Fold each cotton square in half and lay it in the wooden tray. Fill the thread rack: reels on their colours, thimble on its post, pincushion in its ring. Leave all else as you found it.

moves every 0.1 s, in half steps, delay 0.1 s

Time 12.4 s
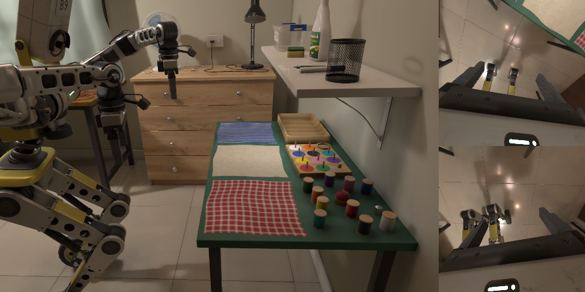C525 R430587429500600500520500402110e381528376 L456567511500600500520500402110e407524563

hold
L498502498500496500500
L495504495500488500496
L491504493500484500500
L491504493500482500500
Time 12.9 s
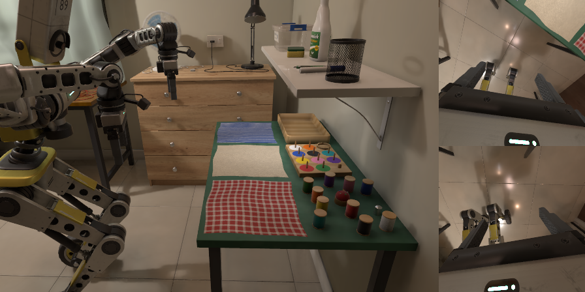C525 R430587429500600500520500402110e381528376 L455568510500600500527500404106e407524563

L489506490500478500500
L489508490500476500496
L490508488500476500500
L488508488500474500497
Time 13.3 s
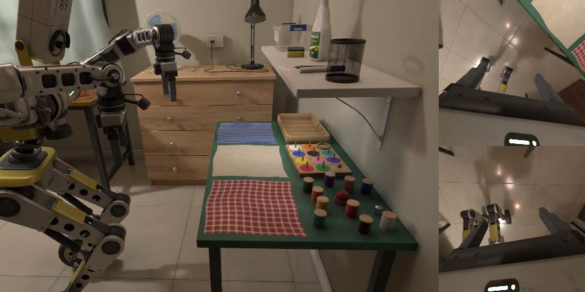C525 R430587429500600500520500402110e381528376 L453569508500600500543500410102e407524562

L486508488500472500500
L486510488500470500496
L486510486500468500500
L484510483500468500497
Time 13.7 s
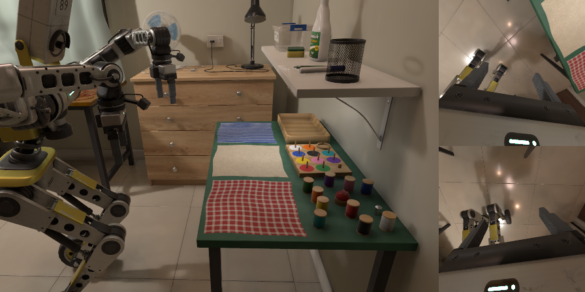C525 R430587429500600500520500402110e381528376 L450571505500600500563500422095e406523562

L484510483500468500500
L482510485500466500497
L482510485500464500500e493488495
L482512483498464500496e493486493
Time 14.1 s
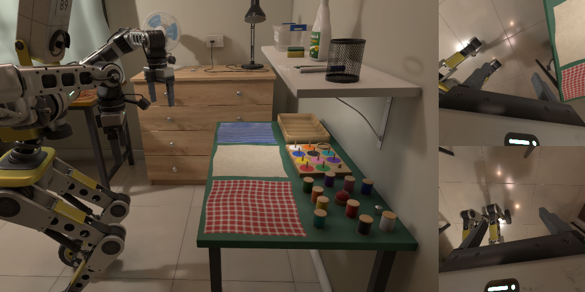C525 R430587429500600500520500402110e381528376 L446573501500600500581500441089e405521561

L482512483498464500500
L482512483500464500496
L482512483500462500500
L482510483500462500497
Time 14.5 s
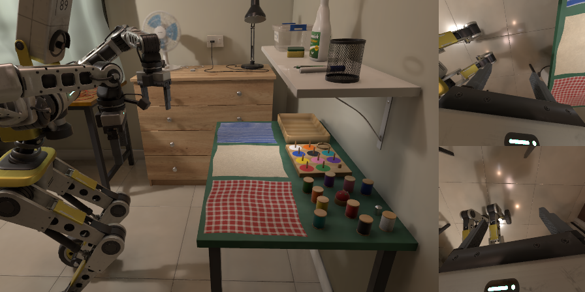C525 R430587429500600500520500402110e381528376 L442576497500600500595500469078e404519559

L482510485500464500500
L482512483500464500497
L482512483500464500500
L482510483500464500496
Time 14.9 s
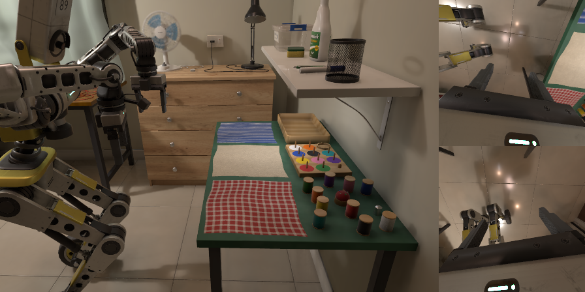C525 R430587429500600500520500402110e381528376 L438579494500600500600500493075e403517557

L484510485500464500500
L484510485500466500500
L484510485500468500500
L486510486498470500495e492486487
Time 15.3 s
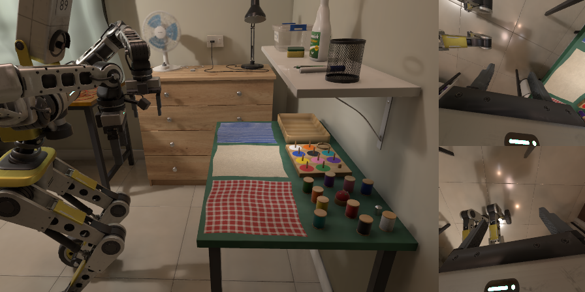C525 R430587429500600500520500402110e381528376 L434581491500600500598499519071e402515554

L486510488500470500500
L486508488500472500500
L488508488500474500500
L490508488500474500496
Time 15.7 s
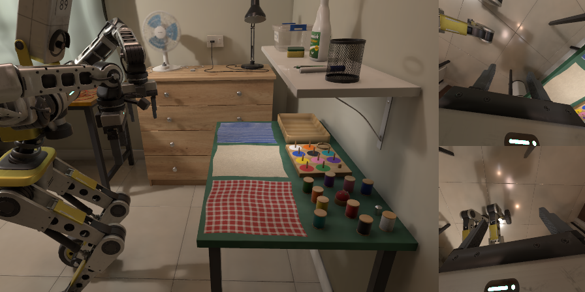C525 R430587429500600500520500402110e381528376 L432583488500600500592499540066e401513551

L488508488500476500500
L487506490500480500500
L491504493500482500500
L493504493498482500500
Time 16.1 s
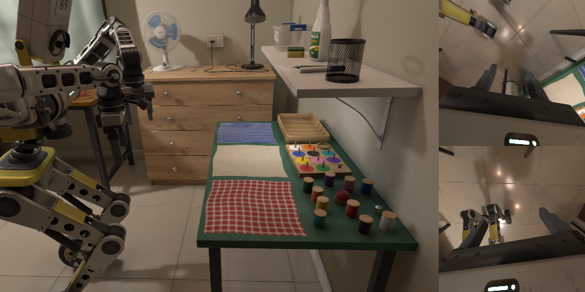C525 R430587429500600500520500402110e381528376 L429584486500600500584499555062e400511549

L495504495498488500500
L498502498500496500497
L500502500502498500497
L500500500
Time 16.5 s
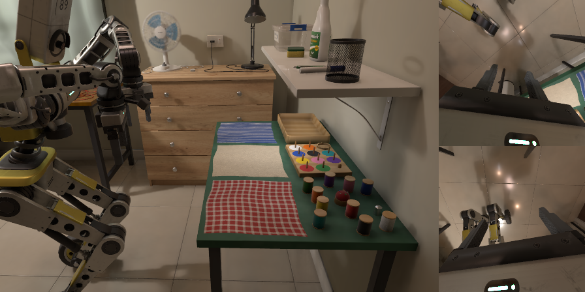C525 R430587429500600500520500402110e381528376 L428585485500600500580499560059e399511548

hold
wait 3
R500500498
R503500494502498500500
R505500491504494499500
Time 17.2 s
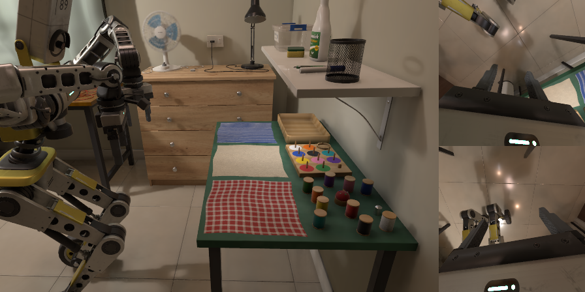C525 R430587428500600500520501402110e381529376 L428585485500600500580499560059e399511548

R506500489506492499500e489518490
R504500486506490499500e487518490
R506502487509488497500e488526488
R508504485509484497500
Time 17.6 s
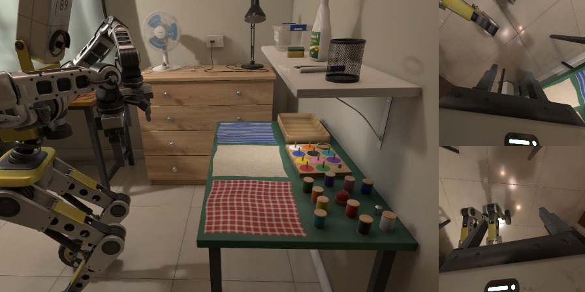C525 R432587426501600506528506404110e378534373 L428585485500600500580499560059e399511548

R510506487510482498500
R510508489510478498500
R511510492513474496500e496546487
R513510496513470496500e504554488
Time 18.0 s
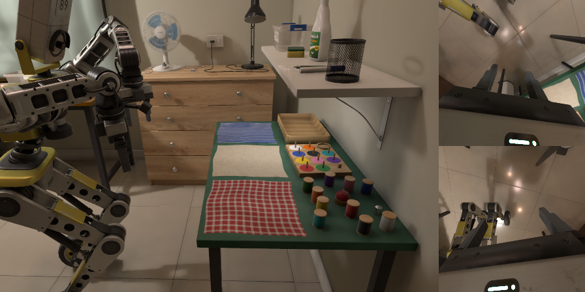C525 R434589423502599515544513411110e377543370 L428585485500600500580499560059e399511548

R516512502513466496500e511552492
R517514509511462494500e519548497
R518514513511458492500e527550498
R519514519509456491500
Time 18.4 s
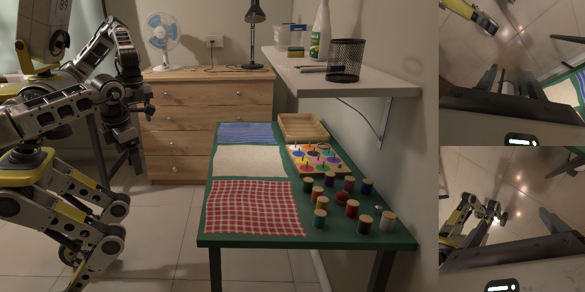C525 R437592425500597525568518429110e381554369 L428585485500600500580499560059e399511548

R522512526509452491500
R524510530507448491500e547538513 Le500500498
R525506534504448490500e552526516
R525500536500446488500e553518520
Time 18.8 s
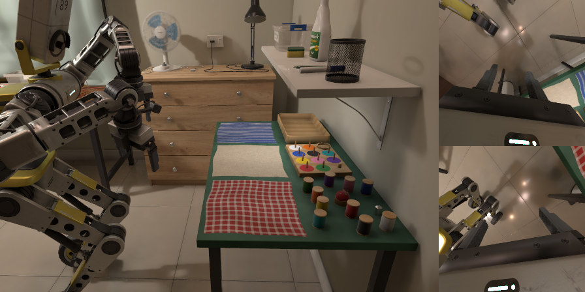C525 R443594432496596529593515465110e391562372 L428585485500600500580499560059e399511548

R524498538498444488500e553510522
R525496536496446487500e555500527
R523492534494448487500e552490528
R521488532492450489500e548484528
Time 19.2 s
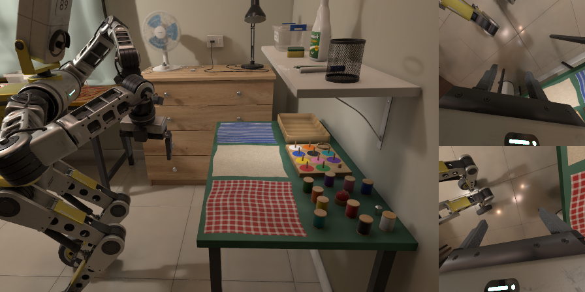C525 R449593440494597523600505505110e403563378 L428585485500600501580499560059e399511548

R520486527490452488500e544478527
R521486523490454488500e538476526
R519484519487458490500e532474525 Le500496500
R518482515487464490500e530472527
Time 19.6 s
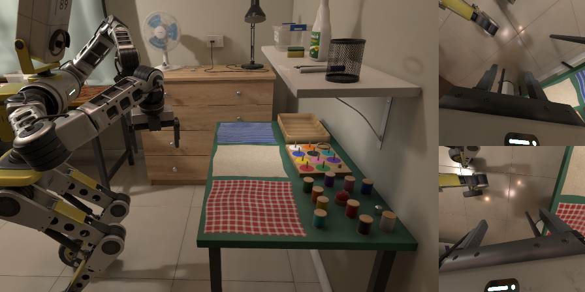C525 R453590445495599512592500538110e411558384 L428585485500600500580499560059e399510548

R514482512487470492500e523472522
R513484510487474492500e517470519
R511486506489478494500e514474516
R510488504490482496500e512482514 L500500500
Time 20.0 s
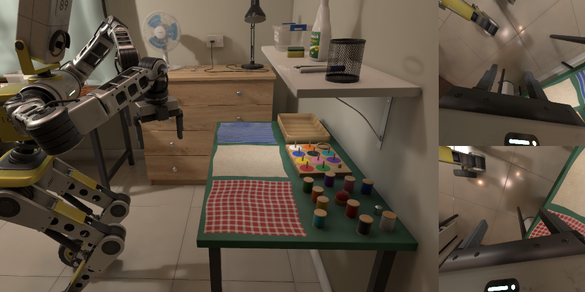C525 R455586446498600504584499554110e416552388 L428585485500600501580499560059e399511548

R506490503494488497500e507484509
R504494503496492497500
hold
hold
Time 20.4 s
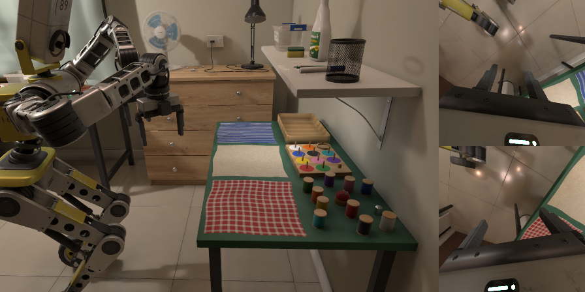C525 R456585447500600500580500559110e417549390 L428585485500600500580499560059e399511548

R500500500
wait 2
R500504500 L500504500
R500518500e500518500 L500518500e500518502
R500534500e500536500 L500536500e500536502
R500544500e500546500 L500544500e500544502
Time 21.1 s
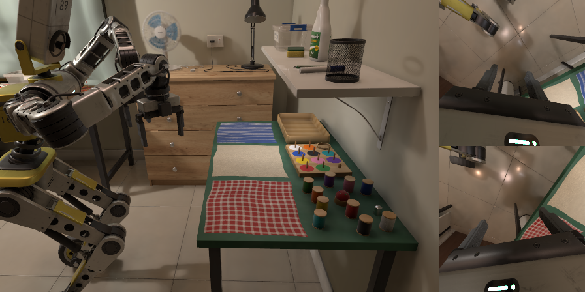C525 R456588447500600500581500559110e417553390 L428588485501600500580499560059e399515548

R500544500e500544500 L500544500e500542500
R500540500e500540500 L500538500e500540502
R500526500e500528500 L500526500e498530502
Le498512502
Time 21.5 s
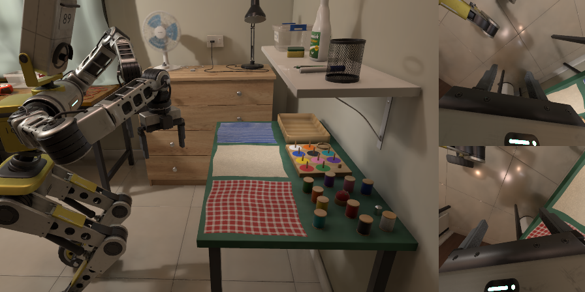C525 R456597447500600500581500559110e417562390 L428597485500600500580499560059e399523548

hold
hold
hold
hold
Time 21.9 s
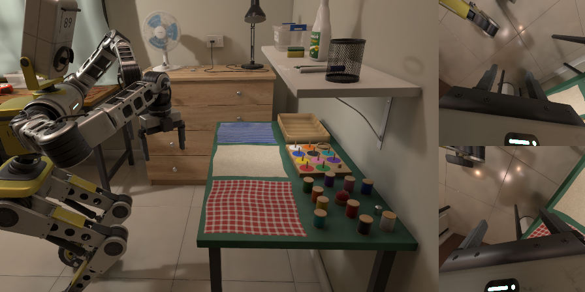C525 R456597447500600500581500559110e417562390 L428597485500600500580499560059e399523548

B502500500
B509500500
B521500500
B534500500
B545500499
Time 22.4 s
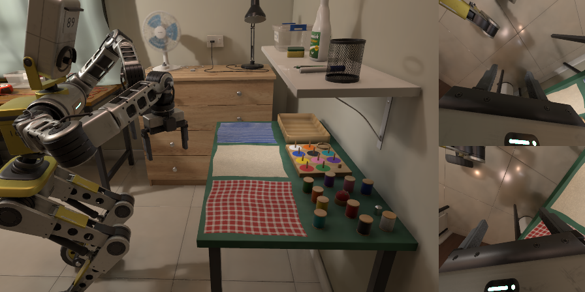C525 R462597448500600500581500559110e425562391 L434597486501600500580499560059e407523550

B553500499
B559500499
B562500500
B563500500
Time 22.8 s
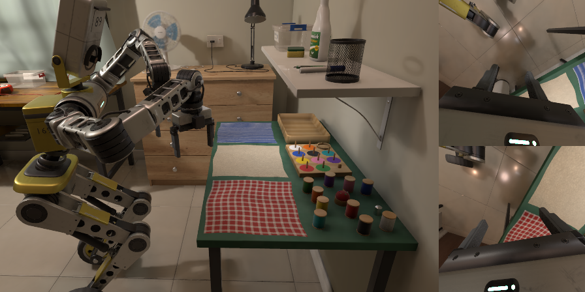C525 R486597452500600500581500559110e449562396 L458597491501600500580499560059e432523555

B561500499
B557500499
B550500499
B541500500
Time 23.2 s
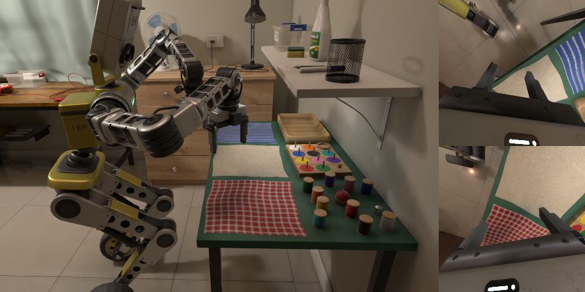C525 R512597457500600500581500559110e474562401 L484597496500600500580499559059e457523559

B530500500
B518500500
B507500499
B503500493
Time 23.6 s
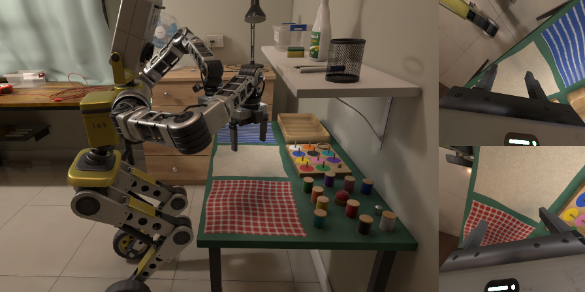C525 R523597460500600500581500559110e483562403 L495597498500600500581500559059e466524561

B505500481
L500500498 B510500468
R500502498 L500500498500502500500 B515499457
R500500498 B518499447
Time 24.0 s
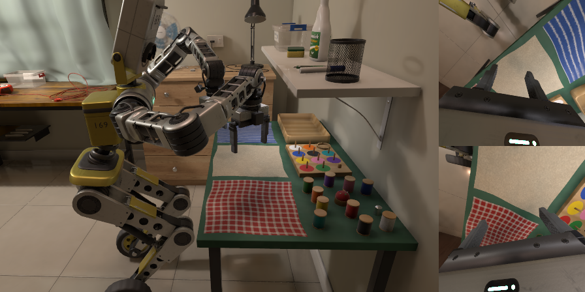C525 R522597450500600500586500551110e477562397 L498597491501600500586499551059e474523556

R500500498 B521499438
B523499431
B524498427
B525498425
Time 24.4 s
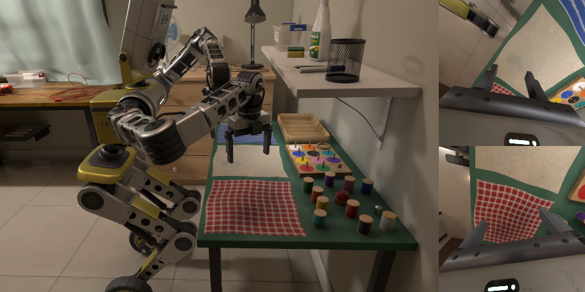C525 R519597432500600500593500536110e463562386 L502597476501600500594499535059e493524542

R498500498 L498500498 B525498425
B524499426
B522499430
B520499437
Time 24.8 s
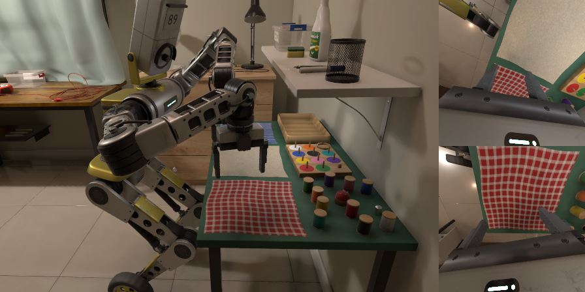C525 R508597407500600500599500511110e445562377 L503597454501600500599499510059e509524523

B518499445
R502500500 B515499454
R502500502 L502500502 B512499465
B507500477
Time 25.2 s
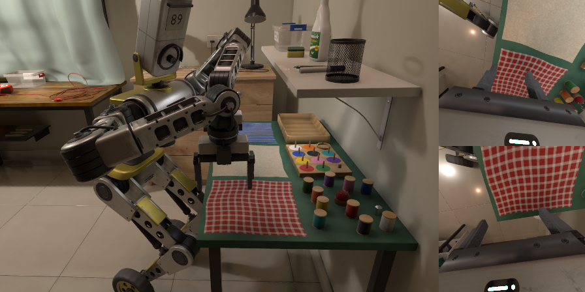C525 R499597394500600500600500496110e432562374 L501597441501600500600499496059e517524509

B503500490
R502500502
hold
hold
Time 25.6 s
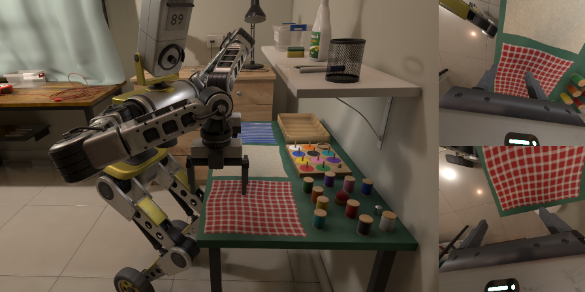C525 R498597393500600500600500495110e431562374 L501597440501600500600499494059e518524507

hold
R504504501500500500497 L506504501
R512508500500500500488 L512508500
R522516499 L522516499500498502500
